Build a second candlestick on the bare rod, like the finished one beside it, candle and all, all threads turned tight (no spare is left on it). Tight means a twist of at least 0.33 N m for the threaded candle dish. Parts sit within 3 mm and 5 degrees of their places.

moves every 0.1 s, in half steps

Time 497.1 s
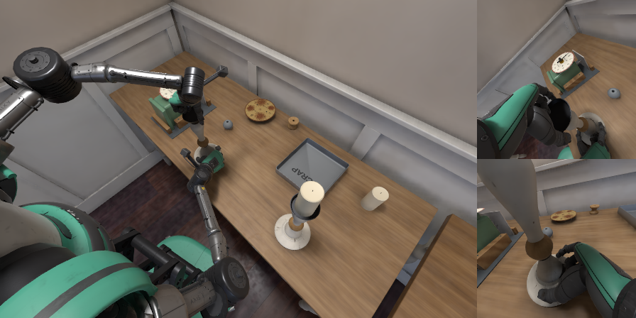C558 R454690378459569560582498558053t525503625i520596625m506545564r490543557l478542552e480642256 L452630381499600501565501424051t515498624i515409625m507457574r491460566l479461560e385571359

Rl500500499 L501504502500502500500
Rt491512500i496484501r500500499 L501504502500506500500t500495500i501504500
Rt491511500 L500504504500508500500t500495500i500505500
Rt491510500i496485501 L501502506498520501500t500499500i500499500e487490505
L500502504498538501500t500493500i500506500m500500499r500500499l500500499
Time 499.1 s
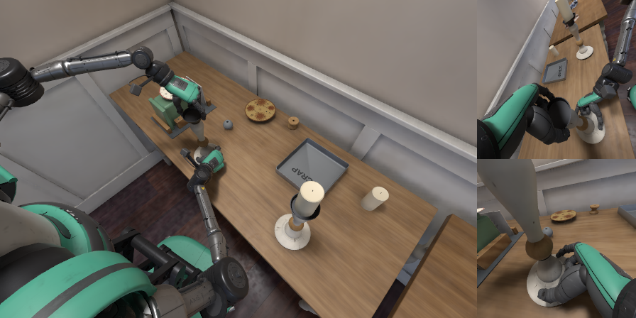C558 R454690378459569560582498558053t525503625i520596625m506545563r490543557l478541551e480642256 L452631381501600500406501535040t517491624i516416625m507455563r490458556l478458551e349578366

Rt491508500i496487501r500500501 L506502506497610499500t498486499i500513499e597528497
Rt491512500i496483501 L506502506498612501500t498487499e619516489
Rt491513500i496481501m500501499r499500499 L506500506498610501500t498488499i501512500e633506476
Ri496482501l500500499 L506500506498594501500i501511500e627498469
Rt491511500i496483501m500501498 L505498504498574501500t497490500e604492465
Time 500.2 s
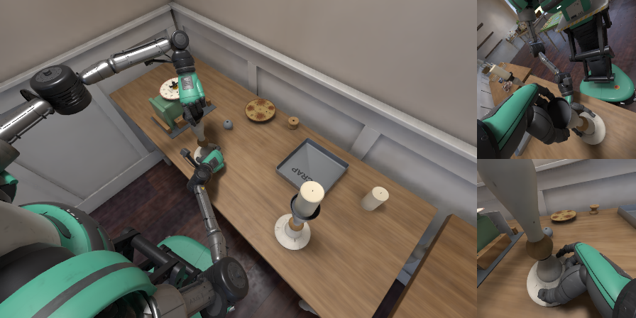C558 R454690378459569560582498558053t525503624i520596625m506545563r490543556l478542551e480642256 L452631381501600499481502598040t517491624i516416625m507455562r490457556l478458551e384582360

Ri496488501m500499502 L505500504500488500500t500501500i500499500
Rt491508500i496486501r500499501 L505500504498466501500t500501500i500499500
Rt491512500i496483501 L504500503499442503500t500502500i500499500
Rt491513500i496482501m500501499r500501499 L502502503501416502500t500502500i500498500
Rl501500499 L499502503501398502500t501505500i500494500m500501502r500501501l500501501e379494526
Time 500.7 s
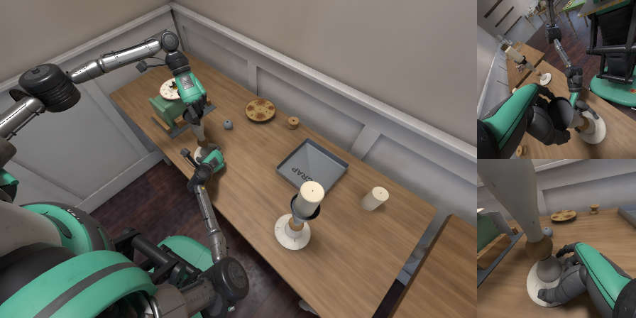C558 R454690378459569560582498558053t525503625i520596625m506544564r490542557l478541552e480642256 L453631381500600500447500585046t516495624i516413625m507455562r490457556l478458551e371583364

Rt491512500i496483501 L499502503501390502500t500505500m500501506r500500503
Rt491511500i496484501m500500499l500500499 L501502502500388500500t499503500i499497500r500501504l501502505
Rt491510500 L503502501500396500500m500500506r500503505l501501504e420464501
Ri496485501 L503502501500404500500m500500506r500502506
Rt491509500i496486501 L502502503500410500500r500501505l500500502
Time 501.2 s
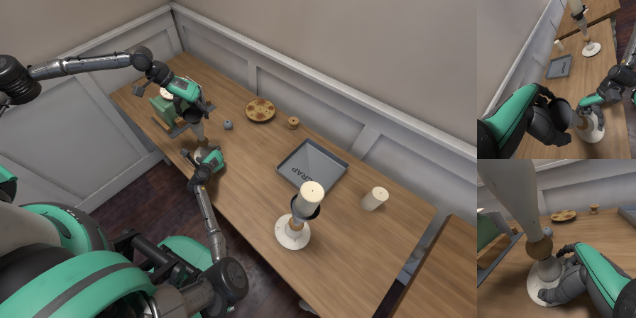C558 R454690378459569560582498558053t525503624i520596625m506545563r490543556l478541551e480642256 L452631381499600500400499509052t515499624i515408625m507456571r490460562l479460555e348575366

Rt491508501i496487501l501500501 L502502503500412500500m500500503
Rt491507501i496488501m500500501r500500501 L502502503500412500500l500500502
Rt491506501i496489501m500499502r500499501l501500502 L502502503500408500500r500500501
Rt491508500i496487501r500499501 L503502505502402499500l500500502
Rt491512500i496483501 L504500507503394501500
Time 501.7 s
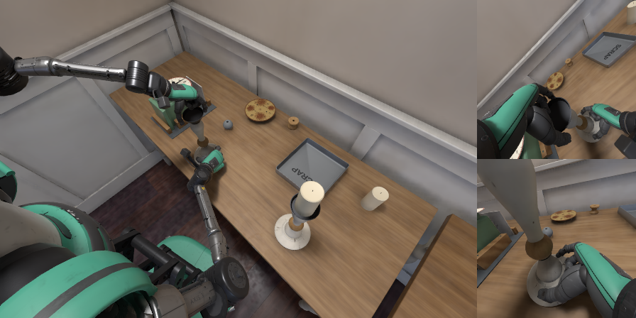C558 R454690378459569560582498558052t525503625i520596625m506544564r490542557l478541552e480642256 L452631381499600499419499442052t515499624i515408625m507456574r490460566l478461558e349568366

Rt491513500i496482501m500501499r500501499l500500499 L504500507503390501500
Rt491512500 L504500507501388502500l501500501e596492492
Rt491511500i496483501 L503502505501386502500e602498487
Ri496484501m500500499 L503502505501386502500
Rt491510500i496485501r500500499 L502504503501386502500e603516475
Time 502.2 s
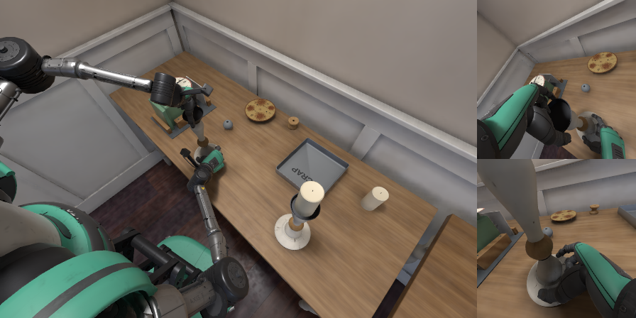C558 R454690378459569560582498558053t525503624i520596625m506545563r490543557l478541552e480642256 L453631381501600500511500401052t515499624i515408625m507456574r490460566l479461560e371567363

Rt491509500i496486501 L502502503501400502500
Rt491508501i496487501 L501502502499420503500
Rt491507501i496488501m500500501r500500501 L499504503499448503500
Rl501500501
Rt491508500i496487501m500500502r500499501
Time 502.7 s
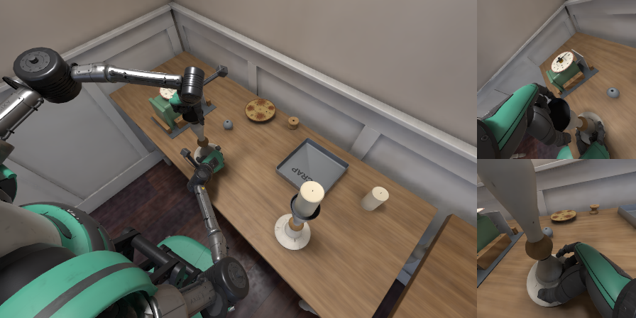C558 R454690378459569560582498558053t525503625i520596625m506545564r490543557l478541552e480642256 L453631381500600500565500424052t515499624i515408625m507456574r490460566l479461560e385571359

Rt491511500i496483501m500500501
Rt491512500i496482501m500500499r499500499l500500499 Lt500499500i500501500
Ri496483501 Lt500495500i500505500
Rt491510500i496484501 L499504503498504501500i500505500
Ri496485501r500501499 L497504504498506501500t500495500i500505500
Rt491509500i496486501 L498502505500508500500t500495500i500505500
